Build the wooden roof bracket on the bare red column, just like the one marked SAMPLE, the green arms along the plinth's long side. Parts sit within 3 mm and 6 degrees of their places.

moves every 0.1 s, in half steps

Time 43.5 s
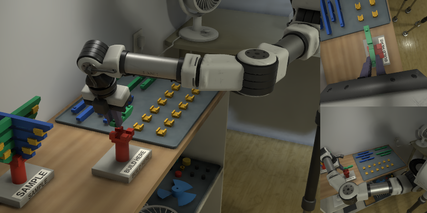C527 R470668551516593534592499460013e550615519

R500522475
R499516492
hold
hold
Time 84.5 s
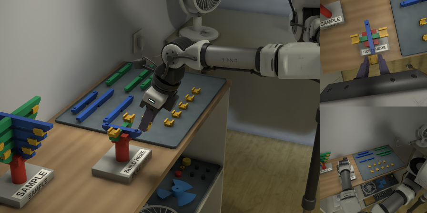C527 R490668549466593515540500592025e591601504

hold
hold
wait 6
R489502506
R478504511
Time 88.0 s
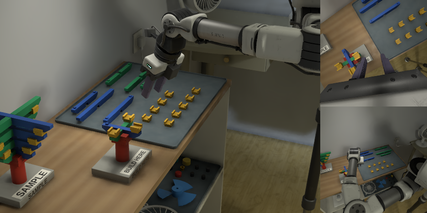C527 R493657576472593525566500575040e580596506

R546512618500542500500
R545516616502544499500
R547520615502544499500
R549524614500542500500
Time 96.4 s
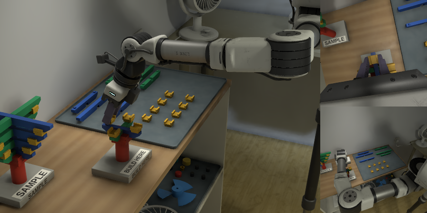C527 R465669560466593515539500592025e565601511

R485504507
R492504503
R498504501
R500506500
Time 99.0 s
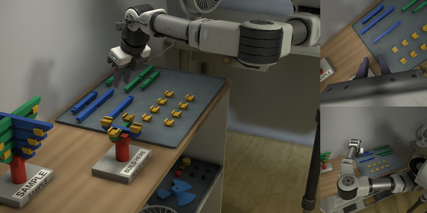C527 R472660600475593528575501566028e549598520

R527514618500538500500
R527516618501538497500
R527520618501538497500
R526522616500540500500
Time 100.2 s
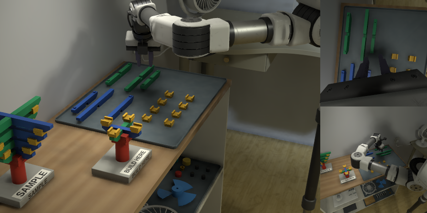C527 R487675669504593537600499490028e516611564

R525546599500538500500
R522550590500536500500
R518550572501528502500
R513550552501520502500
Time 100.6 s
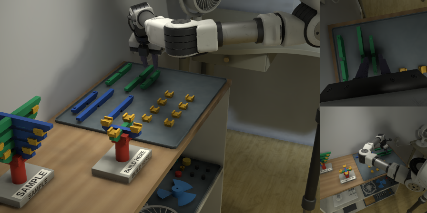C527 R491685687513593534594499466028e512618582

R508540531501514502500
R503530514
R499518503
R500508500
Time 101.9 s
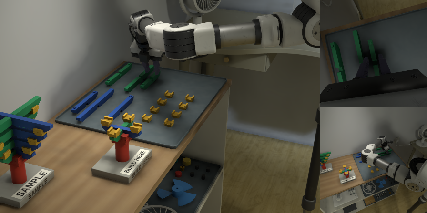C527 R492692691515593534592500461028e512622587

R498520501
R499526503
R499526503
R501522502
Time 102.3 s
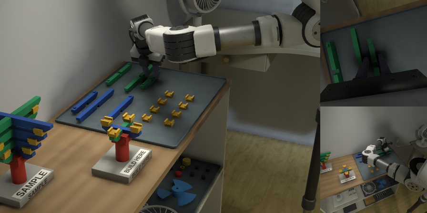C527 R492697691515593534592500461028e512625588

R500516500
hold
R499504498
hold
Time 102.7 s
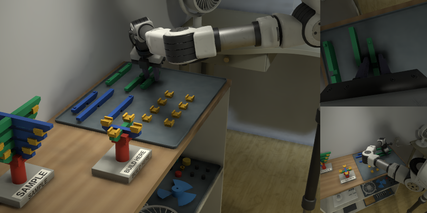C527 R492698691515593534592500461028e513626588

R500500500500500500472
R500500500
hold
hold
hold
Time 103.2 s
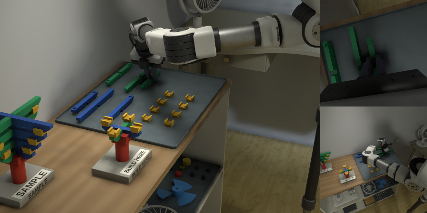C527 R492698691515593534592500461014e513626588

hold
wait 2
R500494500
R500482500
R499464490
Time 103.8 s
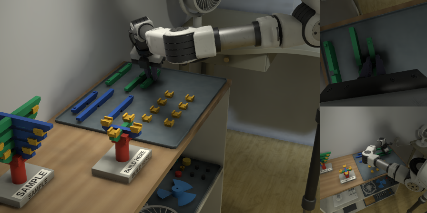C527 R492698691515593534592500461013e513625588

R496446470
R492436444
R488436420
R487444403
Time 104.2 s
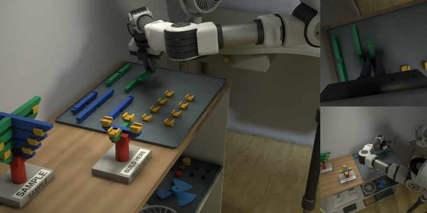C527 R491686681514593534592500461013e513619578

R486450395
R487458391
R487462391
R486464389
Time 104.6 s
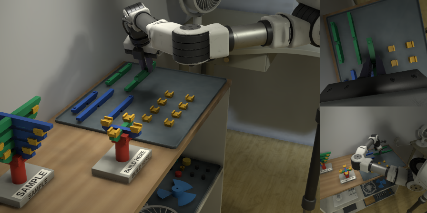C527 R488677660514593534592500461013e518614559

R486466389
R484468387
R485470387
R485472387
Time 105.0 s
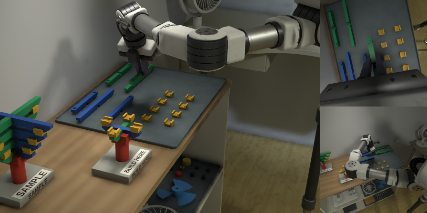C527 R485670638515593534592500461013e526611543

R485474387
R485476387
R485478385
R485480385
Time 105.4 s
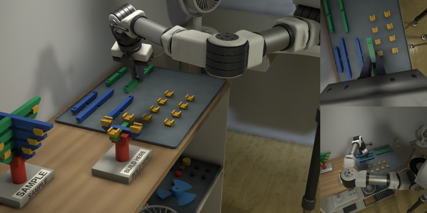C527 R483666618515593534592500461013e536610530

R485480385
R485482385
R485484385
R485488385
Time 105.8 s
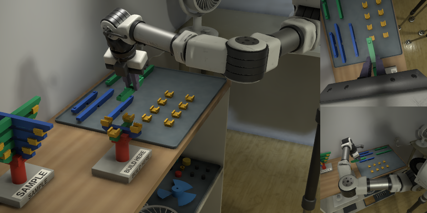C527 R480661592515593534592499461013e546609522

R485492385
R486496389
R487500397
R490508413
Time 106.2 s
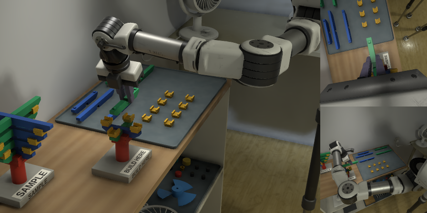C527 R477660570515593534592499461013e552609518

R492516431
R493522454
R495520478
R498516494
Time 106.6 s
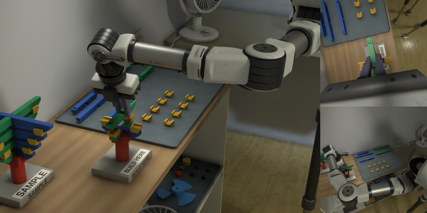C527 R475664560515593534592499461013e553611516

hold
hold
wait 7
R500502500
hold
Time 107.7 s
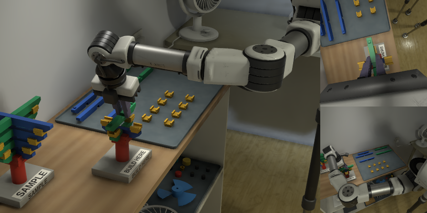C527 R475665560515593534592499461013e553611516

R500504500
R500506500
R500508500
R500508500
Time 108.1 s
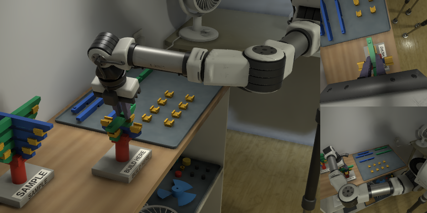C527 R475666560515593534592499461013e553612516

R500508500
R500506500
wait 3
R500500500500500500515
hold
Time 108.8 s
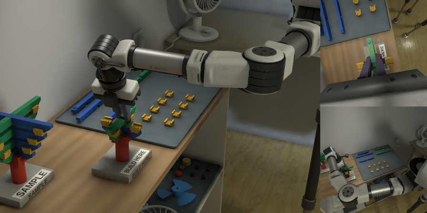C527 R475667560515593534592499461013e553613516

hold
hold
hold
hold
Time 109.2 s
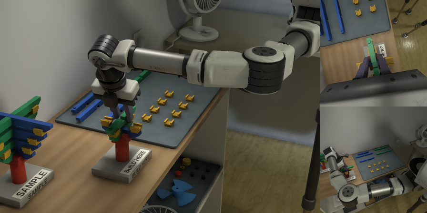C527 R475667560515593534592499461028e553613516

R500494500
R500482500
R498468507
R495458516
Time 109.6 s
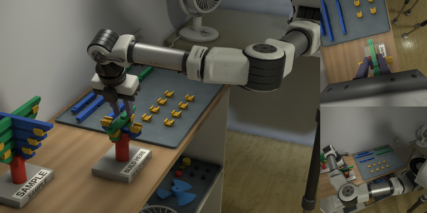C527 R475663561515593534592499461028e553611516

R484464541501500502500
R471478571501500504500
R462496595501500504500
R458508607503500503500
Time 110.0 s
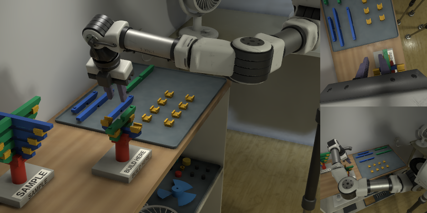C527 R469659575513593534592501461028e547609521

R457518611504500505500
R457524611503500508500
R456528609503500508500
R458530609502500506500
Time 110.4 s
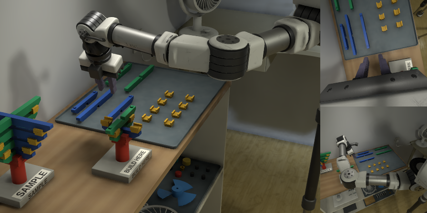C527 R461664597510593536592506461028e535611531

R458534609504500505500
R458534607502500506500
R457538605503500508500
R458540607503500508500
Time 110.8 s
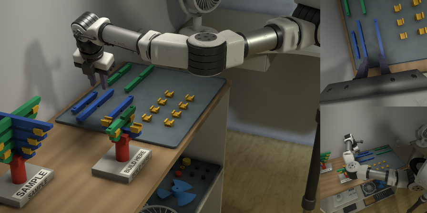C527 R452671618507592537591510460028e525615545

R459546604504500507500
R460548602
R462552595502500506500
R464550588502500506500
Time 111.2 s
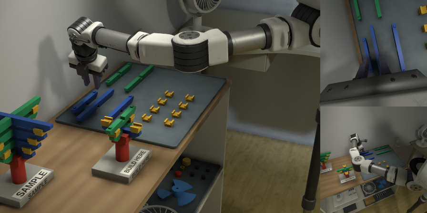C527 R445679636504592539591513460028e517620562

R472550573502500506500
R480548553502498506500
R487542532
R492532513
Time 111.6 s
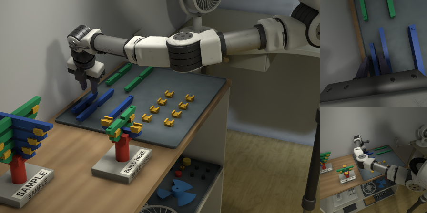C527 R441690648501592540591516461028e514625574

R495518504
hold
hold
R500500500
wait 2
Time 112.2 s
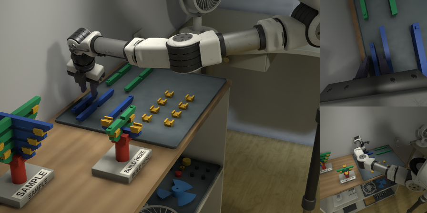C527 R440691648501592540591516461028e514626575

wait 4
R500510500
R498520501
R498526501
R496524501
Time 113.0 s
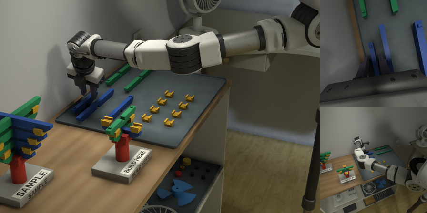C527 R440694648501592540591516461028e514628576

R499520503
R501516502
hold
R499504498
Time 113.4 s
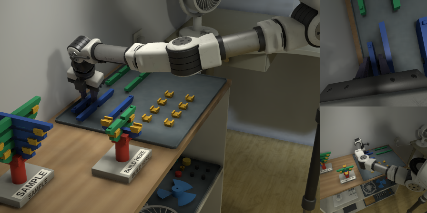C527 R440698649501592540591516461028e515629577

hold
R500500500500502500472
hold
R500500500
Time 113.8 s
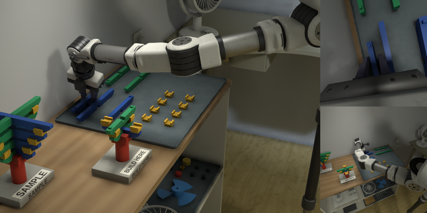C527 R440698649501592540590516460028e514629578

hold
hold
hold
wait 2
R500494500
